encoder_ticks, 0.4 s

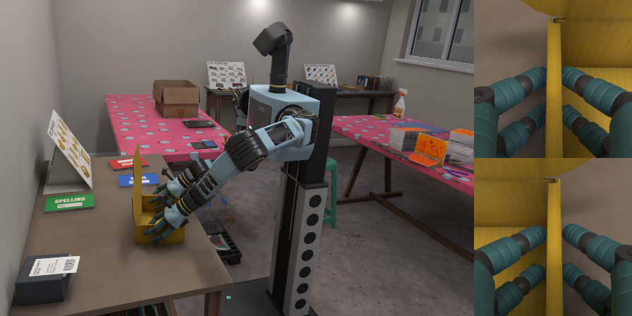R joints -8 -1 -32 109 -40 -65 136, 486 -98 43, 75 -16 -64, -20 -98 1, 12, tips 18 -13 130, 19 15 132, -19 14 130, -19 -15 129. L joints 91 31 -137 107 7 -50 -153, 535 123 40, 73 -15 -67, -21 -98 -1, 6, tips 19 11 130, 19 -10 130, -19 -10 130, -19 12 131. Torso joints 692. Base. Camera 704 1252 729, -36 -87 -34, -93 36 6
1962,2039,1687,3283,1597,1304,3592,12,18,-13,130,19,15,132,-19,14,130,-19,-15,129,3084,2406,490,3266,2130,1483,310,6,19,11,130,19,-10,130,-19,-10,130,-19,12,131,692,0,0,2048

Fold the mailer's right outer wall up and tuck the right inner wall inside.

1962,2033,1676,3351,1598,1252,3559,30,18,-24,131,19,23,131,-19,23,131,-19,-22,131,3079,2405,491,3262,2121,1481,315,0,19,7,129,19,-5,128,-19,0,126,-19,7,129,693,0,0,2048
